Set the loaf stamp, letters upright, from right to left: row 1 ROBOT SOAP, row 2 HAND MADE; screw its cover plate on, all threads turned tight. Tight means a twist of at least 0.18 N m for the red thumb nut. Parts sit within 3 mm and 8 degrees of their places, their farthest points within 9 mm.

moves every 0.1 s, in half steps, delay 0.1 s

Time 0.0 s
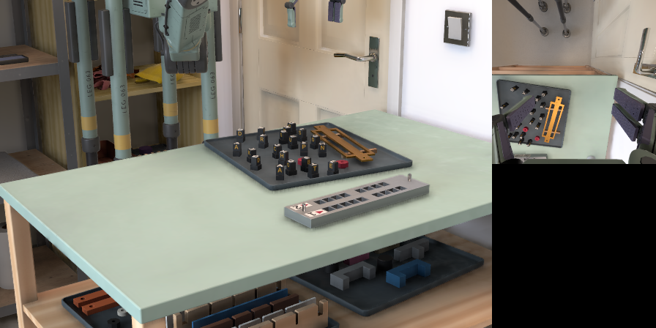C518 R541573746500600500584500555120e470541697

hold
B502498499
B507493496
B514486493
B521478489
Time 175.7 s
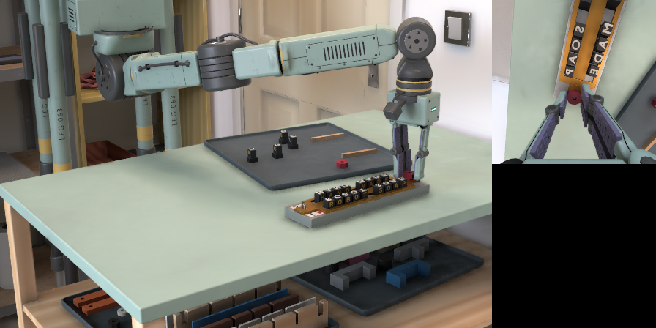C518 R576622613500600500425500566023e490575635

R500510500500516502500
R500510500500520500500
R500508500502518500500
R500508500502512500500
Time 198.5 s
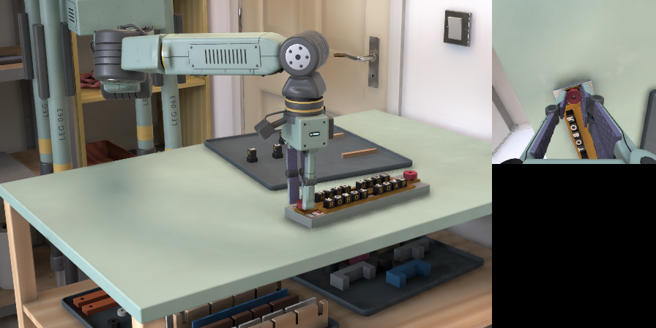C518 R524621577500600500477500597023e443567616

R500500500500566502500
R500500500500536500500
R500500500500514500500
hold
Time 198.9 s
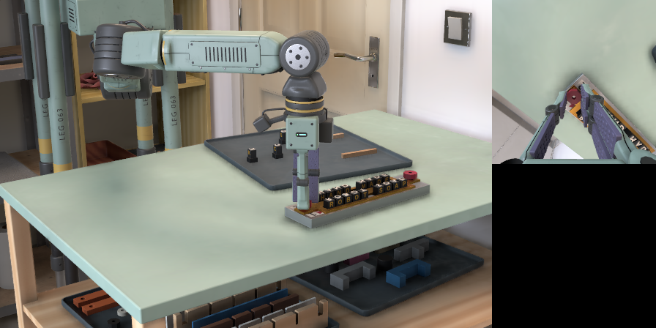C518 R524621577500600500520500598023e443565617

hold
R500500500500500500510
R500500500500500500505
hold
hold
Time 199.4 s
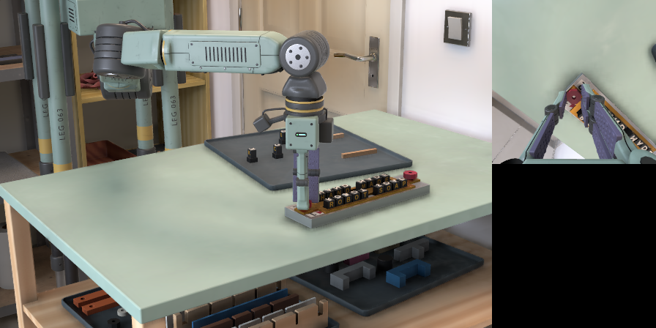C518 R524621577500600500520500598027e443565617

R500496500500492500500
R498488500500480500500
R498484500500454500500
R500488500500420500500
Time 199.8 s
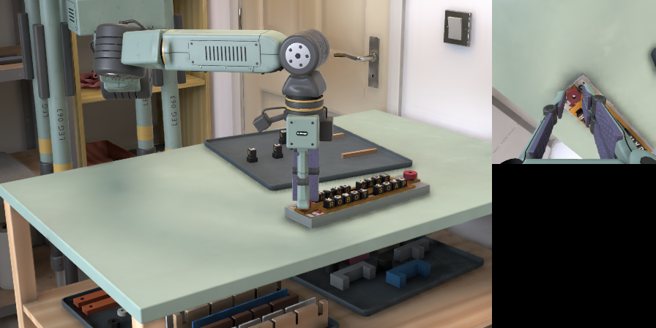C518 R524620577500600500513500599028e443565617

R502494500500396500500
R500498500500390500500
R500500500500388500500
R500502500500388500500
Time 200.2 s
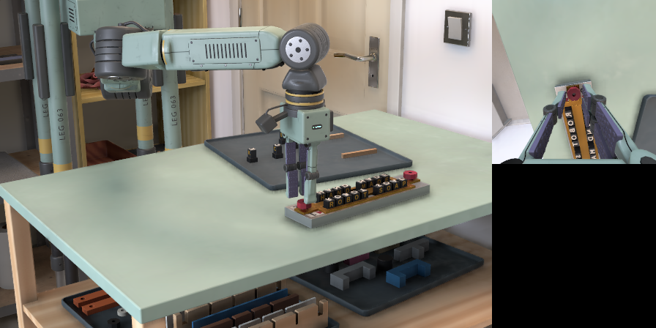C518 R524618577500600500449500586028e444566617

R500500500500388500500
R500500500500388500500
R500500500500390500500
R500502500500390500500
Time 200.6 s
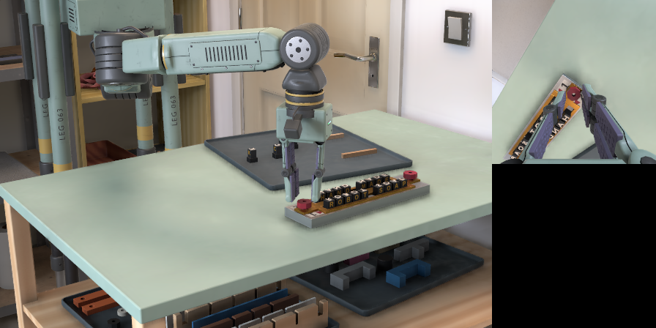C518 R524618577500600500403500522028e444568616

R500500500500388498500
R500500500500390500500
R500500500500390500500
R502500500500390500500
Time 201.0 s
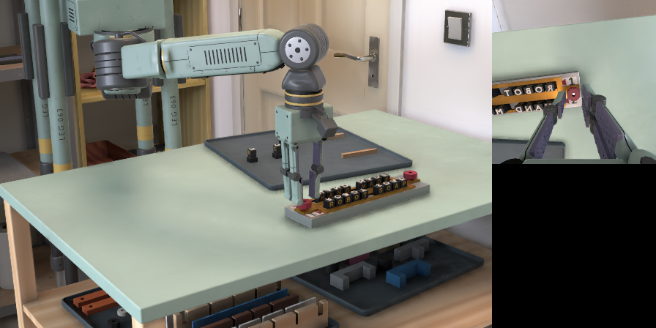C518 R524618577500600500416500445028e443570615

R500500500500390500500
R500500500500390500500
R500500500500388500500
R500500500500388500500
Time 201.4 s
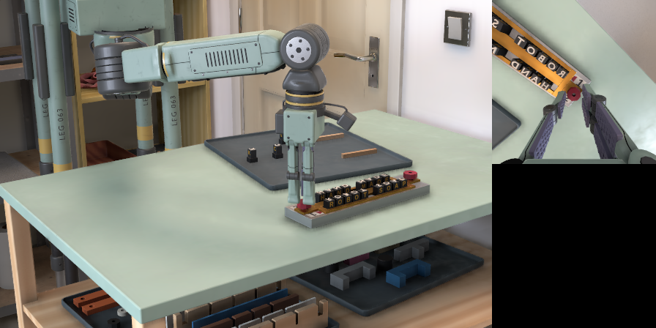C518 R524618577500600500491500400028e444572615

R500500500500388500500
R500500500502386500500
R500500500502388500500
R500500500500388500500
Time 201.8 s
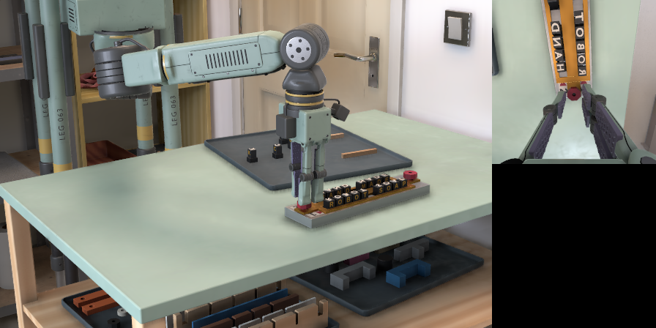C518 R524618577500600500558500418028e444574615

R500500500500388498500
R498500500500388500500
R498506500500388500500
R500512500500388500500
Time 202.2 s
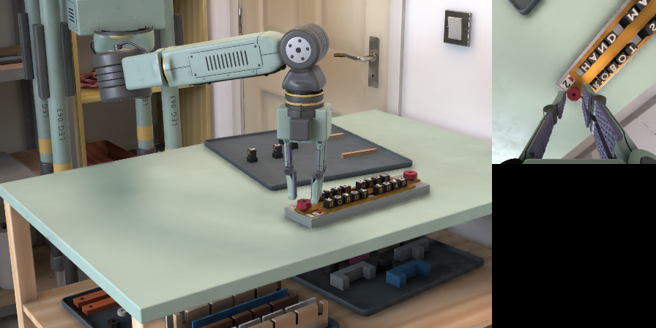C518 R524618577500600500600500495028e444575614

R500514500500406500500
R500512500500436500500
R500506500500464500484
hold
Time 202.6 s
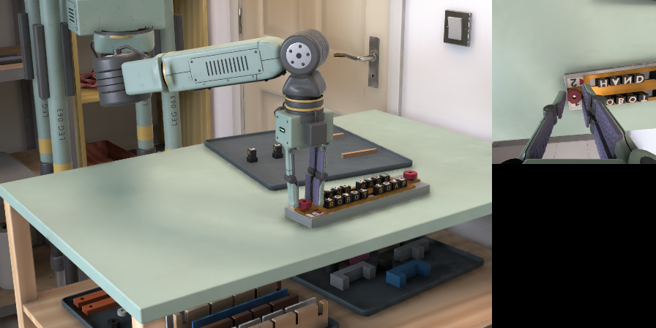C518 R524621577500600500587500549028e444577614

hold
R500500500500500500500
hold
hold
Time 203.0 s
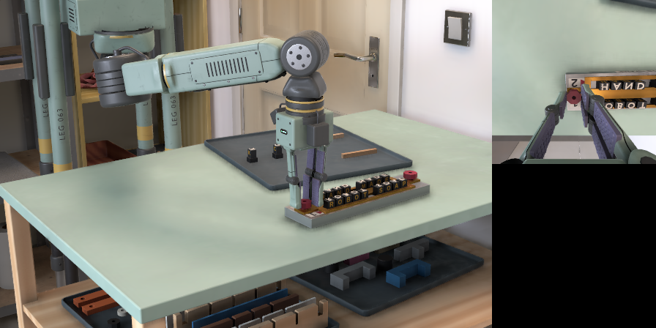C518 R524621577500600500584500555023e444577614

hold
hold
R500500500500516500500
R500500498500542500500
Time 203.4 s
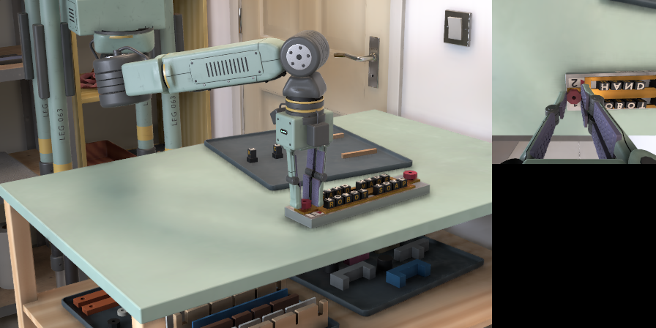C518 R524621577500600500584500555023e444577614

R500500498500572500500
R500500500500596500500e502502499
R500500500500610500500
R500500500500616500500
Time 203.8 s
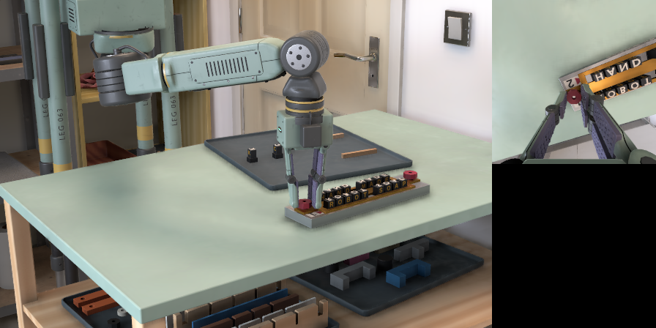C518 R524621577500600500599500511023e444577614

R498500500500614500500
R498500500500616500500
R500500500500612502500
R500500500500614502500
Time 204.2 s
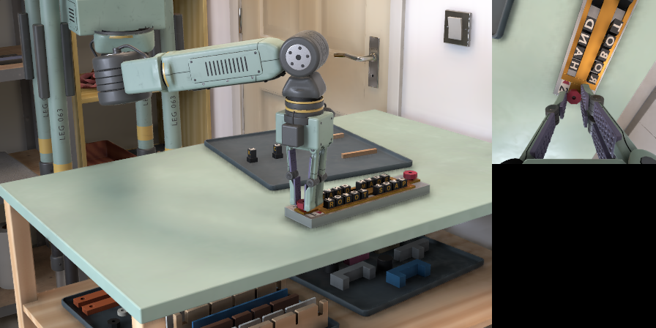C518 R524621577500600500575500434023e443576614

R500500500500616502500
R498500500500616502500
R498500500500614500500
R498500500500616500500
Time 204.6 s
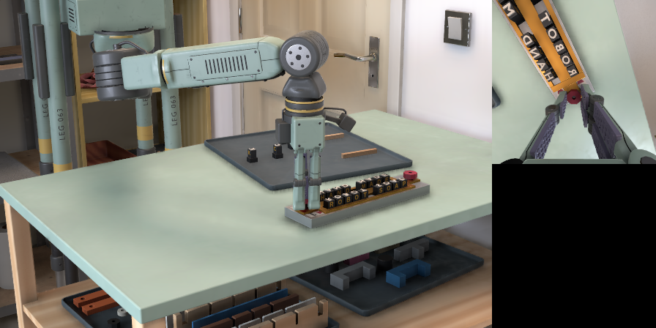C518 R524621577500600500503500400023e443574614

R500500500500616502500
R500500500500614502500
R500500500500616500500
R498500500500614500500e502498499
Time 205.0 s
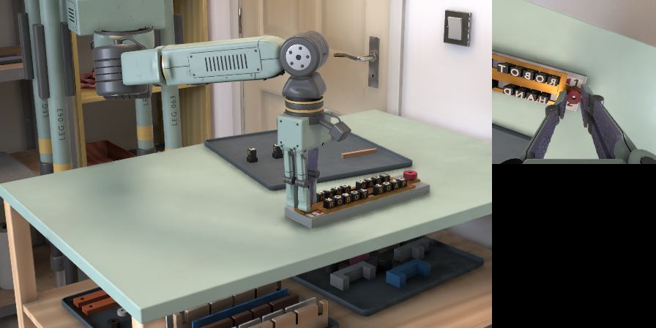C518 R524621577500600500428500431023e443572615

R498500500500612500500
R500500500500616500500
R500500500502616500500
R500500500502616500500
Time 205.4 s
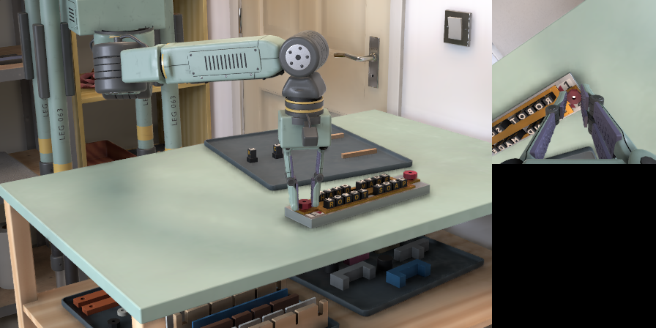C518 R524621577500600500401500515023e443571615

R500500500500616500500
R500500500500616500500
R500500500500618500500
R500500500500616500500
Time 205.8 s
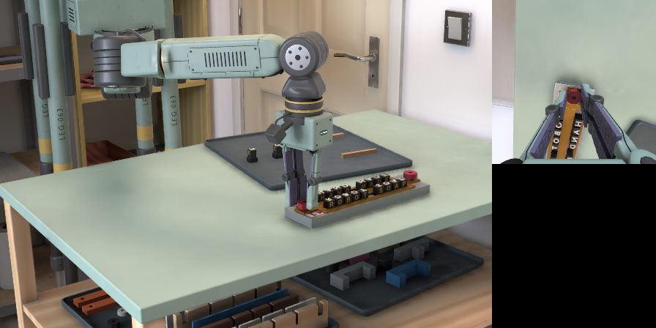C518 R524621577500600500437500577023e443569616

R500500500500606500500
R500500500500586500500
R500500500502560500500
R500500500502530500500
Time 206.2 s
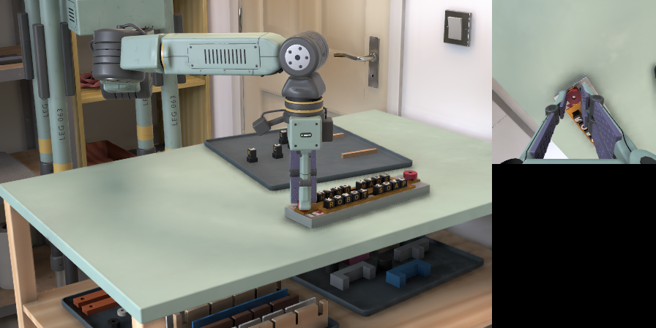C518 R524621577500600500506500600023e443566616

hold
hold
R500500500500500500510
R500500500500500500505
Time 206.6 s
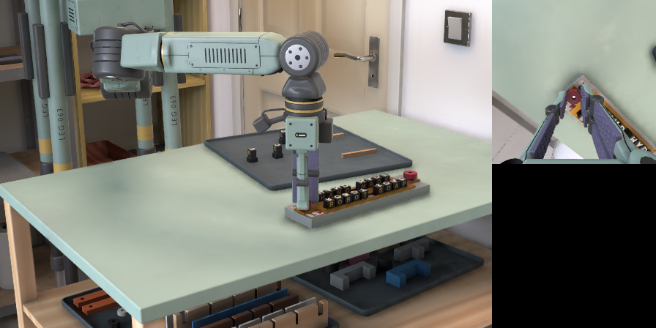C518 R524621577500600500519500598023e443566617

hold
R500500500
R500498500502498500500
R500490500502486500500
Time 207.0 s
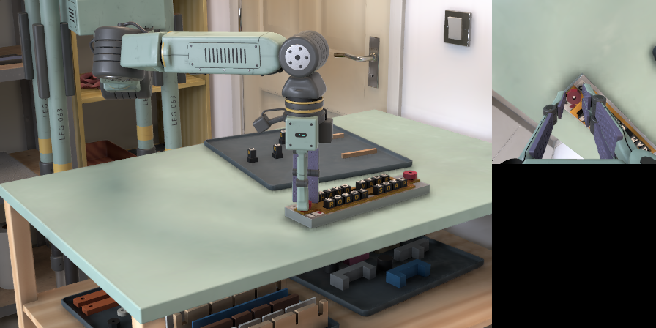C518 R524621577500600500519500598028e443566617

R500484500500468500500
R500484500498434500500
R500490500500404500500
R500498500500392500500
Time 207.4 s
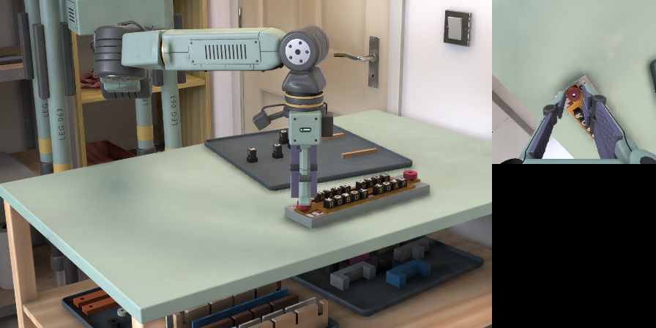C518 R524619577500600500494500600028e443565617

R502500499500388500500
R500500500500386500500
R500500500500384500500
R500500500500386500500
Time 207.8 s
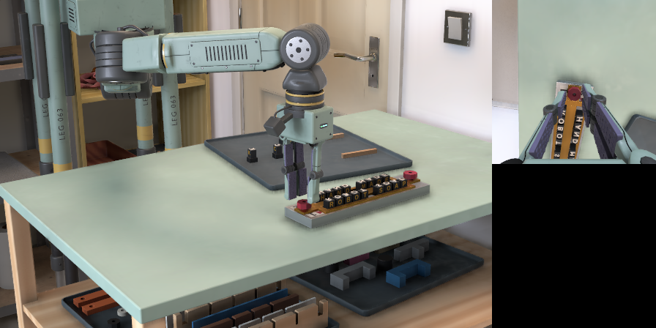C518 R524618577500600500425500566028e444568616

R500500500500388500500
R500500500500388500500
R500500500500384500500
R500500500500386500500
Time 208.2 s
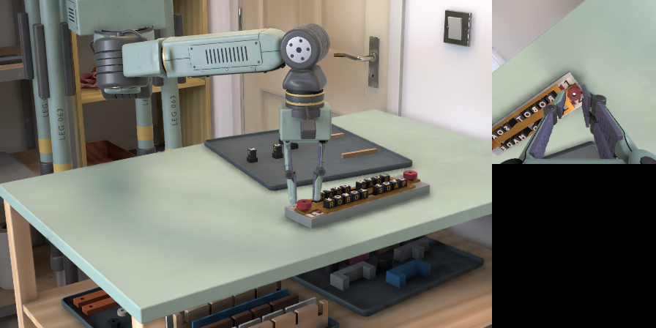C518 R524618577500600500402500480028e444570615

R500500500500384500500
R500500500500388500500
R500500500502386500500
R500500500502386500500
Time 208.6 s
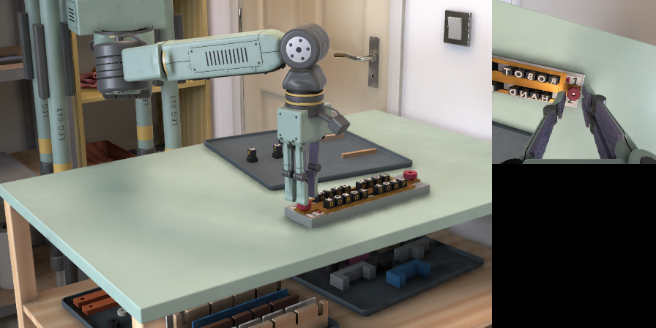C518 R524618577500600500439500421028e444572615

R500502500500388498500
R500510500500386498500
R500516500500392500500
R500516500500418500500
